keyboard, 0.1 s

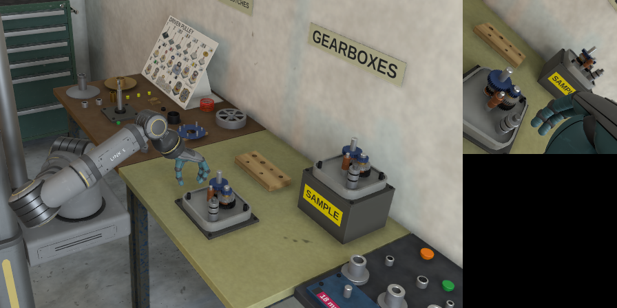R -59 767 1148, 1 100 0, 93 -1 38, 37, tips 12 14 105, 21 64 106, 6 64 105. Base. Camera 947, 3 51 86, 100 -6 0

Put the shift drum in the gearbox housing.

-
